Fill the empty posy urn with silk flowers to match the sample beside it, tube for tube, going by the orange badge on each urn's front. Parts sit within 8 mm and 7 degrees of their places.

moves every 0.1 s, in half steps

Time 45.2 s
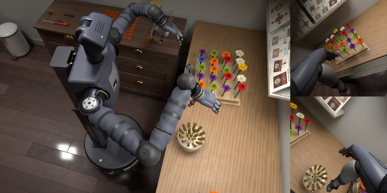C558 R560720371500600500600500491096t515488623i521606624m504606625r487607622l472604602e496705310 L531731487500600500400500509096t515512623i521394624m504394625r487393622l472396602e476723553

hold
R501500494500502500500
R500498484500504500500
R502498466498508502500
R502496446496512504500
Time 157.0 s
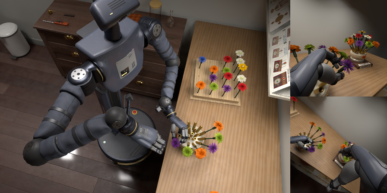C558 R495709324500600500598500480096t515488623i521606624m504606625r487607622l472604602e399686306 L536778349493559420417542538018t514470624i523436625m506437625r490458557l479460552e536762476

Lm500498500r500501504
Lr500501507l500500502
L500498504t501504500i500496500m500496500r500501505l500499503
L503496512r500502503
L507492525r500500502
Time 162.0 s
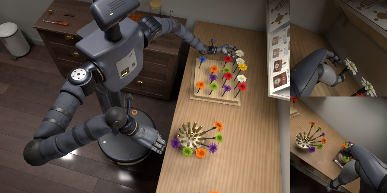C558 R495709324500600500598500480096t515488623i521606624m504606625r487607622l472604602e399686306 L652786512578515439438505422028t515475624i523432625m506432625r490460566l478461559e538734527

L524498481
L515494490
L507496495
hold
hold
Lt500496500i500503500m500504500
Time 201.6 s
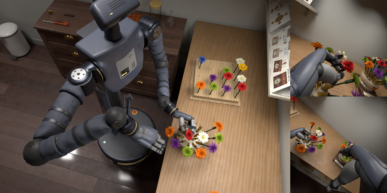C558 R495709324500600500598500480096t515488623i521606624m504606625r487607622l472604602e399686306 L550767355514531406402519492006t514468624i524447625m506447625r490457556l478458551e519769477

Lt500505500i500493500m500493500r500500501l500500501
Lt500506500i500490500m500490500r500502504l501502503
Lt501502500r500501503l501502505
Lt501499500r500502506l500501503
Lr500500504l500500502
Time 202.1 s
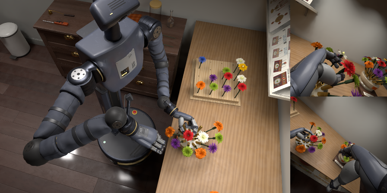C558 R495709324500600500598500480096t515488623i521606624m504606625r487607622l472604602e399686306 L550767355514531406402519492022t515473624i524436625m506436625r490459560l478460555e519769477

L502500504t500502500i500496500m500496500r500500504l500500502
L501500512r500500502
L497500524r500500502l500500502
L495498542r500500502
L495492558r500500502l501500502
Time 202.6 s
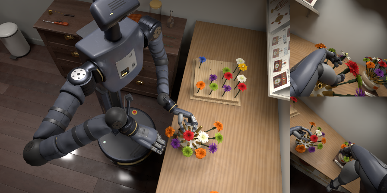C558 R495709324500600500598500480096t515488623i521606624m504606625r487607622l472604602e399686306 L550766360514531406402519492027t515474624i524432625m506432625r490459565l478460558e519768482

L500490568498498500500
L511490578r500501501
L532494590494496499500l500501501
L553498599492496499500
L569500600490494499500
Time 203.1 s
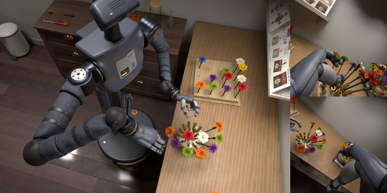C558 R495709324500600500598500480096t515488623i521606624m504606625r487607622l472604602e399686306 L556764382517527405402519488028t515475624i524432625m506432625r490460566l478461560e521760504

L577500601490492499500
L579500602492492499500
L579498602492492497500
L579496602494490497500e525426567
L579496602494490499500
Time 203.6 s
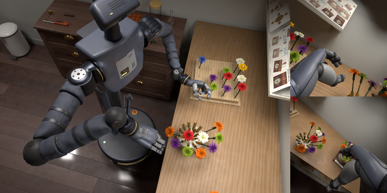C558 R495709324500600500598500480096t515488623i521606624m504606625r487607622l472604602e399686306 L579763412524520405404520480028t515475624i524432625m506432625r490460566l478461560e527742525

L581496602494490499500
L581498600494492497500
L583498598494492497500
L583500598494492497500e525434525
L581500600496492500500
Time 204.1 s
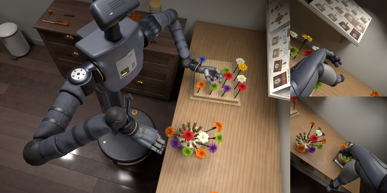C558 R495709324500600500598500480096t515488623i521606624m504606625r487607622l472604602e399686306 L601763439531515406406521473028t515475624i524432625m506432625r490460566l478461560e534723536

L581500602496492500500
L579500604496492502500
L574500607498494502500e526444505
L568504608500494504500e526450501
L564510610499492506500e518466498
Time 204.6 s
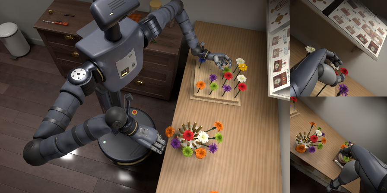C558 R495709324500600500598500480096t515488623i521606624m504606625r487607622l472604602e399686306 L619763465535514407407519468028t515475624i524432625m506432625r490460566l478461560e541707538

L560520611497492506500e513486495
L554532613497490506500e507510493
L546548608497488508500
L543560600495486509500
L545566582495486511500
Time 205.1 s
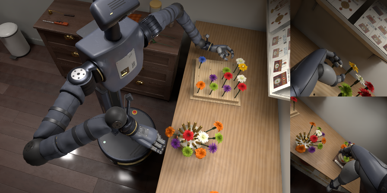C558 R495709324500600500598500480096t515488623i521606624m504606625r487607622l472604602e399686306 L634775496543514411410511459028t515475624i524432625m506432625r490460566l478461560e541713536

L547562562497486510500
L544550541499488508500
L536534522499492506500
L525520511500494504500
L513510506
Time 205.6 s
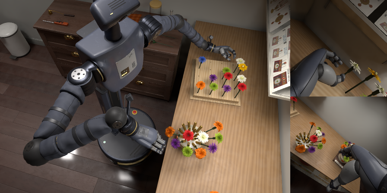C558 R495709324500600500598500480096t515488623i521606624m504606625r487607622l472604602e399686306 L644785504548515414412505452028t515475624i524432625m506432625r490460566l478461560e543727528

L506504503500498502500
hold
hold
L509500491
L516500480
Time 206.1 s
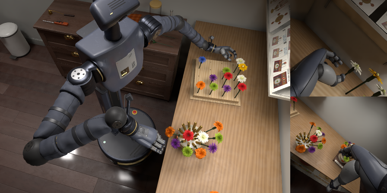C558 R495709324500600500598500480096t515488623i521606624m504606625r487607622l472604602e399686306 L645786503548515414413504452028t515475624i524432625m506432625r490460566l478461560e544728527

L524500466
L527500459
L527500459502500500500
L522500462
L515498474
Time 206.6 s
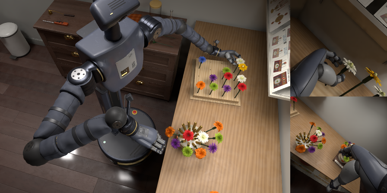C558 R495709324500600500598500480096t515488623i521606624m504606625r487607622l472604602e399686306 L652786493548516414413504452028t515475624i524432625m506432625r490460566l478461560e547731522

L508496485
L503494492
hold
hold
Lt500496500i500504500m500504500
Lt500495500i500505500m500505500
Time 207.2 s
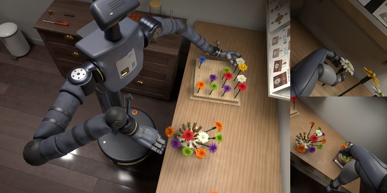C558 R495709324500600500598500480096t515488623i521606624m504606625r487607622l472604602e399686306 L652785491548516414413504452026t515474624i524433625m506433625r490460566l478461560e547731521

Lt500495500m500505500
Lt500495500i500505500m500505500
Lt500496500i500505500m500505500
Lt500496500i500505500m500505500
Lt500495500i500505500m500505500
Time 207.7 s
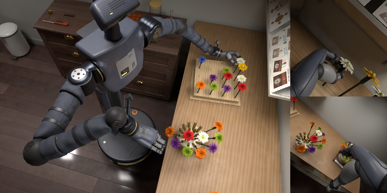C558 R495709324500600500598500480096t515488623i521606624m504606625r487607622l472604602e399686306 L652785491548516414413504452011t515467625i524441626m506441625r490460566l478461560e547731521

Lt500497500i500505500m500505500
Lt500500499i500500499m500505500
Lt500494498i499502499m500502499r500500499
Lt501489497i499504499m500502498r500500497l501499498
Lt501485496i499506498m500503497
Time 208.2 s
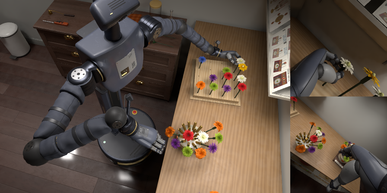C558 R495709324500600500598500480096t515488623i521606624m504606625r487607622l472604602e399686306 L652785491548516414413504452008t515465624i524442626m506443626r490460565l479461559e547731521

Lt501487496m499505497r500500497l501499497
L500500500i499507497m499506497r500500497
Lr500500497l501500498
Lr500500497l500500498
hold
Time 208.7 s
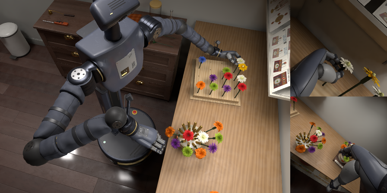C558 R495709324500600500598500480096t515488623i521606624m504606625r487607622l472604602e399686306 L652785491548516414413504452006t515464624i524443625m506444625r490460561l479460555e547731521

L500498500r500499497l500500498
L500492500
L500482500r500499497l500499498
L500464500
L500448500500500498500
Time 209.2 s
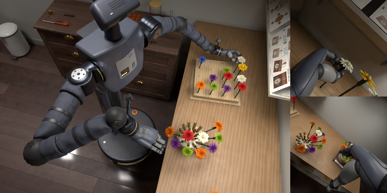C558 R495709324500600500598500480096t515488623i521606624m504606625r487607622l472604602e399686306 L653780491549516414413505452005t515464624i524443625m506444625r490459557l478459553e547728524

L496440500m500505498r500499499l500499498
L490442499498498496500
L479442494499498494500e488450535
L467440490497498490500r499498499
L455440485497496488500
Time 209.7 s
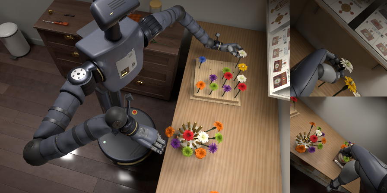C558 R495709324500600500598500480096t515488623i521606624m504606625r487607622l472604602e399686306 L647764490551512415414509450005t515464624i524444625m506444625r490457556l478458551e544715534

L448440482496494485500
L437438473496494481500
L429434466494494479500e416534531
L425430451495496477500e395568520
L423428437495498477500
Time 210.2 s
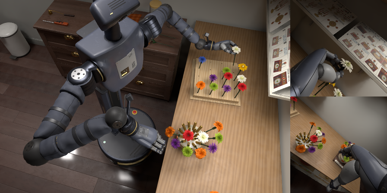C558 R495709324500600500598500480096t515488623i521606624m504606625r487607622l472604602e399686306 L630746480557500418420521444004t515464624i524444625m506444625r489457556l478458551e525718542

L429434417494502481500
L438444404496506485500e477534491
L444458393497508490500e498530486
L444470389499512492500e512526483
L442480391498514496500e518526480
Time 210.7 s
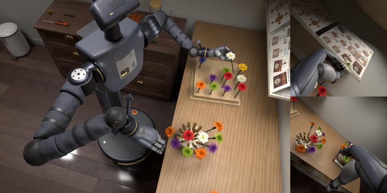C558 R495709324500600500598500480096t515488623i521606624m504606625r487607622l472604602e399686306 L613733453551492414419528449004t515463624i524444625m506444625r489457556l478458551e519728539

L436490392500514498500e519526478
L430500393504516500500t502492498e517528476
L427508397504516502500t502491498e515532474
L425516403506518503500t502490497
L420518404506518503500i498505499
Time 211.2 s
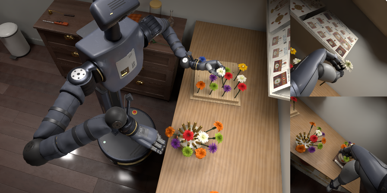C558 R495709324500600500598500480096t515488623i521606624m504606625r487607622l472604602e399686306 L594735425539495408412529461003t515463624i524444625m506445625r489457556l478458551e523737532

L418522406506518503500
L418522406506518503500
L418524406508518501500
L418524408508520501500
L416526410508520501500
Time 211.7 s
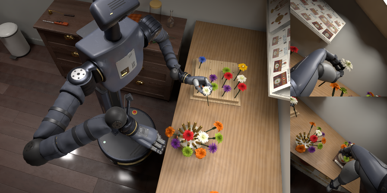C558 R495709324500600500598500480096t515488623i521606624m504606625r487607622l472604602e399686306 L571741400524501403407529478003t515463624i523444625m506445625r489457556l478458551e521751519

L413526412508520499500
L413526414508518497500
L413526416508518497500
L417530420506518497500
L424532429506516497500
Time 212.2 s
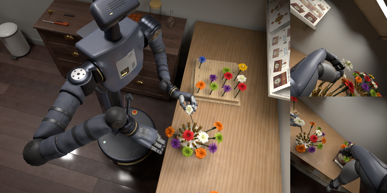C558 R495709324500600500598500480096t515488623i521606624m504606625r487607622l472604602e399686306 L548749377508507401405532494003t515462624i523444625m506445625r489457556l478458551e516762503

L440536443506514499500t501491497i499506497
L458536459504510498500
L478530477502506498500
L493524489
L500514498
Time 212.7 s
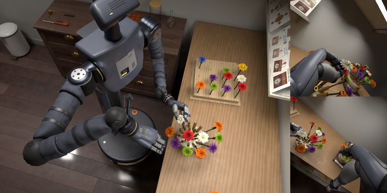C558 R495709324500600500598500480096t515488623i521606624m504606625r487607622l472604602e399686306 L540756369502509400406533501003t515463624i523445624m506445625r489457556l478458551e513766496

L502504500
hold
hold
L500500500502500502500
L504502502505500507500
L506504503509498509500
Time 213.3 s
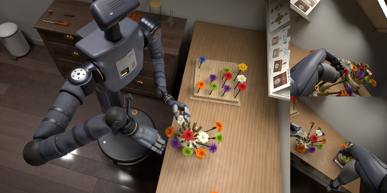C558 R495709324500600500598500480096t515488623i521606624m504606625r487607622l472604602e399686306 L540757369502511401405531502003t515463624i523445624m506445625r489457556l478458551e513766496

L506508503507498509500
L504510500
L504512500
L504512500
L504512500
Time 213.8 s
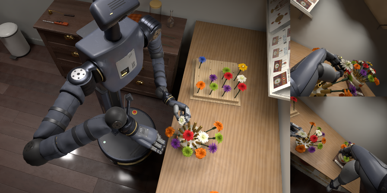C558 R495709324500600500598500480096t515488623i521606624m504606625r487607622l472604602e399686306 L542760369502514401404527502003t515463624i523445624m506445625r489457556l478458551e513766496

L504510500
L504510500
L504510500
L502512500
L502512498
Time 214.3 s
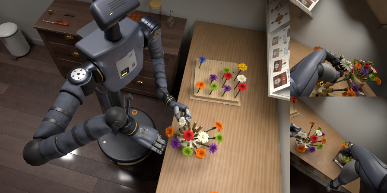C558 R495709324500600500598500480096t515488623i521606624m504606625r487607622l472604602e399686306 L543762369502514401404527502003t515463624i523445624m506445625r489457556l478458551e513766496

L502512498
L504510500
L504510500
L504510500
L504510500
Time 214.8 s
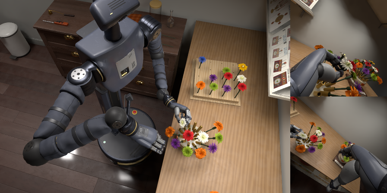C558 R495709324500600500598500480096t515488623i521606624m504606625r487607622l472604602e399686306 L544765369502514401404527502003t515463624i523445624m506445625r489457556l478458551e513766496

L502510500
L502508500
hold
hold
hold
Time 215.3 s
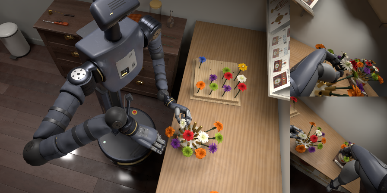C558 R495709324500600500598500480096t515488623i521606624m504606625r487607622l472604602e399686306 L544767369502514401404527502003t515463624i523445624m506445625r489457556l478458551e513766496

Lt500495499i500503500m500503499
Lt500499500i500501500m500501500
Lt500501500i500499500m500499500
Lt500502500i500497500m500497500
Lt500503500i500496500m500496500
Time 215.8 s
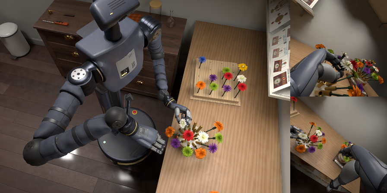C558 R495709324500600500598500480096t515488623i521606624m504606625r487607622l472604602e399686306 L544767369502514401404527502006t514465624i523443625m506443625r489457556l478458551e513766496

Lt500506500i500494500m500493500r500501501l500501501
Li500495500m500494500r500501502
Li500496500m500495500r500502506l501502505
Lt501502500i500497500r500501504l501501504
Lr500501506l501501506
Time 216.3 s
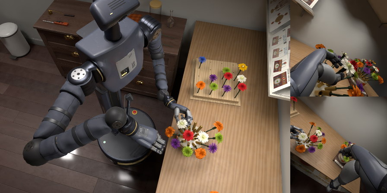C558 R495709324500600500598500480096t515488623i521606624m504606625r487607622l472604602e399686306 L544767369502514401404527502019t514470624i523437625m506435625r490459560l478460555e513766496

L500500502t500504500i500495500m500496500r500501505
L501502512t500504500l501501504
L501504526l500500502
L501504544r500500501
L503500559
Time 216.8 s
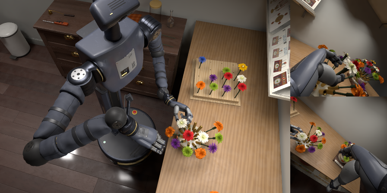C558 R495709324500600500598500480096t515488623i521606624m504606625r487607622l472604602e399686306 L544768374502514401404527502028t515474624i523432625m506432625r490460566l478461560e513764501

L510498568500498500500l501500500
L524494573500496502500
L545490580500492504500
L567488584497490506500e537444567
L583486588497488508500
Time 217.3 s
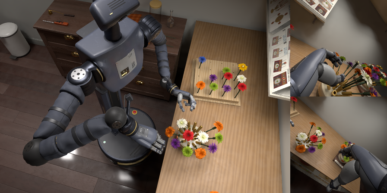C558 R495709324500600500598500480096t515488623i521606624m504606625r487607622l472604602e399686306 L553766395507514401403525497028t515475624i523432625m506432625r490460566l479461560e519752518

L591486589497488508500
L593488589497486508500
L593490589495486506500
L590490591496488504500
L590492593496488504500e540422535
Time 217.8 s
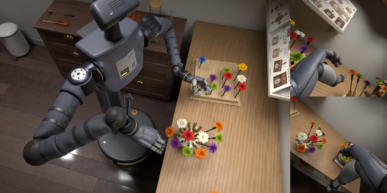C558 R495709324500600500598500480096t515488623i521606624m504606625r487607622l472604602e399686306 L578763419517512402403519486028t515475624i523432625m506432625r490460566l479461560e529733532

L588494593496488504500
L590498593496488504500
L590500595498490504500
L588500597498492502500
L588500595498494504500e536438500
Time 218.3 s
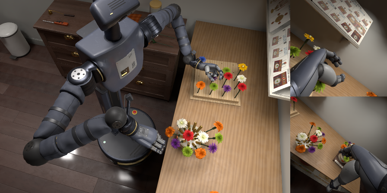C558 R495709324500600500598500480096t515488623i521606624m504606625r487607622l472604602e399686306 L602762444524509403404515477028t515475624i523432625m506432625r490460566l479461560e538714538

L590504595498494504500e537446494
L590506597499496506500
L581514600501498508500
L571520599501500508500
L555532597501502510500
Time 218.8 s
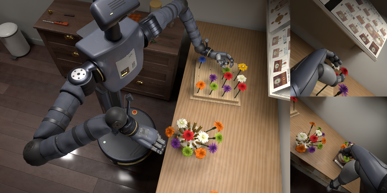C558 R495709324500600500598500480096t515488623i521606624m504606625r487607622l472604602e399686306 L624764470525510404403510476028t515475624i523432625m506432625r490460566l479461560e546703535

L534546590503504510500
L515560580503506510500
L502574567501508508500
L496580550502508504500
L494578532502510502500
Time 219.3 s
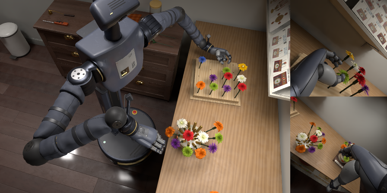C558 R495709324500600500598500480096t515488623i521606624m504606625r487607622l472604602e399686306 L628781490518514403402503483028t515475624i523432625m506432625r490460566l479461560e544719532

L496566518500508500500
L497548508500506500500
L498530504500504500500
L500518502500502498500
L500512502
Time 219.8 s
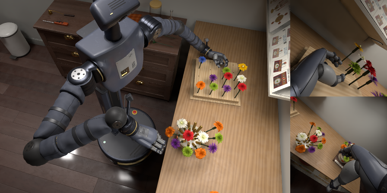C558 R495709324500600500598500480096t515488623i521606624m504606625r487607622l472604602e399686306 L627792492512513402401503488028t515475624i523432625m506432625r490460566l479461560e544734521

L500506500
hold
hold
hold
L503500488500502500500
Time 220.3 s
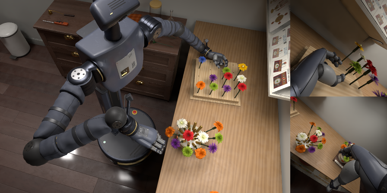C558 R495709324500600500598500480096t515488623i521606624m504606625r487607622l472604602e399686306 L627794492512513402401504488028t515475624i523432625m506432625r490460566l479461560e545735520

L507500475
L509500461
L509500455
L507500455
L505500458
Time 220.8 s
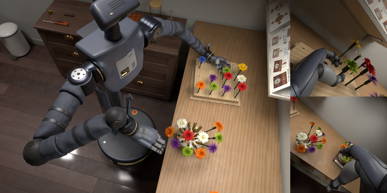C558 R495709324500600500598500480096t515488623i521606624m504606625r487607622l472604602e399686306 L629794482511513401401504489028t515475624i523432625m506432625r490460566l479461560e545735520

L503496470
L502494482
L501496492
hold
hold
Lt500496500i500502500m500504500
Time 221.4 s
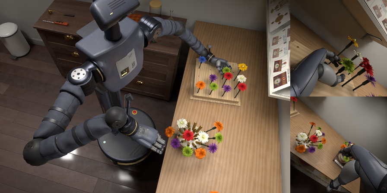C558 R495709324500600500598500480096t515488623i521606624m504606625r487607622l472604602e399686306 L629793478511513402401504489028t515475624i523432625m506432625r490460566l479461560e545734521

Lt500495500i500503500m500505500
hold
Lt500496500i500503500m500505500
Lt500496500i500503500m500505500
Lt500496500i500503500m500505500
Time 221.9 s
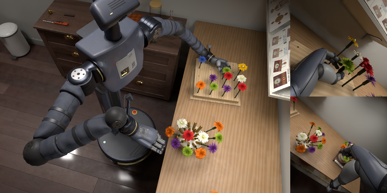C558 R495709324500600500598500480096t515488623i521606624m504606625r487607622l472604602e399686306 L629793478511513402401504489016t515468624i523436625m506439625r490460566l479461560e545734521

Lt500496500i500503500m500505500
Lt500496500i500503500m500505500
Lt500501500i500503501m500505500
Lt500501500i500503501m500500499
Li500504500m500499499
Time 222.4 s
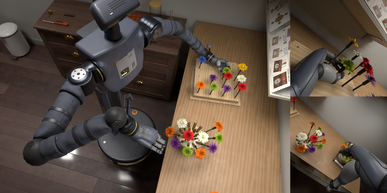C558 R495709324500600500598500480096t515488623i521606624m504606625r487607622l472604602e399686306 L629793478511513402401504489011t515468625i523441626m506443625r490460566l479461560e545734521

Li500506500
Li500506500
Lt500496499i500501499m500501500
Lt501490497i499502498m500503499r500500499l500500499
Lt501486496i499503498m500505498r500500497l500500497
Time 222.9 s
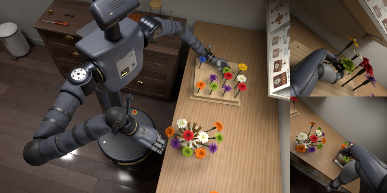C558 R495709324500600500598500480096t515488623i521606624m504606625r487607622l472604602e399686306 L629793478511513402401503489008t515466624i524442626m506443625r490460565l479461559e545734521

Li499506498l501500497
Lm499505498r500500497
Li499507497r500500497l501499498
Ll500500498
Lm500504498r500500497l500500498
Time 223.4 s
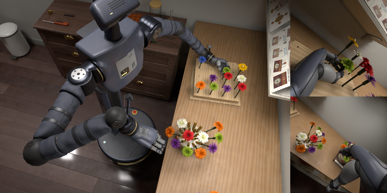C558 R495709324500600500598500480096t515488623i521606624m504606625r487607622l472604602e399686306 L629793478511513402401503489006t515465624i524443625m506444625r490460561l479460555e545734521

L500498500r500499497l500500498
L500492500
L500482500r500499497l500499498
L500468502
L500454502
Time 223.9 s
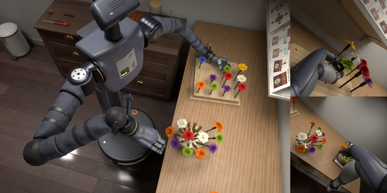C558 R495709324500600500598500480096t515488623i521606624m504606625r487607622l472604602e399686306 L629789478511513402401503489006t515465624i524444625m506445624r490459557l478460552e545730524

L500442500500500498500r500499499l500499499
L498434500500498496500
L492434499501492494500
L486438498501486490500t502492498i499504499m500503499r500499499l500499499e496430534
L480444498502482484500t501494498i499503499m500502499e495440528
